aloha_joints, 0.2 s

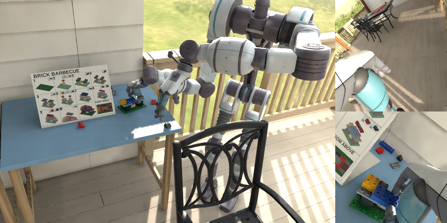R joints 5 4 29 120 -33 -106 68, 357 -564 837, 1 -2 -100, -32 -95 2, 16, tips 25 32 133, 25 83 136, 9 56 78. L joints 107 18 -98 103 -123 80 -90, 682 -127 1127, 0 0 -100, -100 0 0, 119, tips 21 14 152, 30 -130 154, 6 -130 154. Torso joints 551. Base. Camera 1585 393 1803, -72 -42 -56, -54 84 7
[1.865, 0.314, -1.719, 1.789, -2.155, 1.400, -1.575, 1.00, 0.021, 0.014, 0.152, 0.030, -0.130, 0.154, 0.006, -0.130, 0.154, 0.093, 0.067, 0.507, 2.102, -0.570, -1.852, 1.188, 0.14, 0.025, 0.032, 0.133, 0.025, 0.083, 0.136, 0.009, 0.056, 0.078, 0.551, 0.000, 0.000, 0.000]

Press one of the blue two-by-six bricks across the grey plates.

[1.864, 0.314, -1.719, 1.788, -2.155, 1.399, -1.575, 1.00, 0.021, 0.013, 0.152, 0.030, -0.130, 0.154, 0.006, -0.130, 0.154, 0.112, 0.083, 0.509, 2.135, -0.575, -1.900, 1.149, 0.21, 0.025, 0.026, 0.133, 0.025, 0.090, 0.135, 0.009, 0.056, 0.082, 0.551, 0.000, 0.000, 0.000]
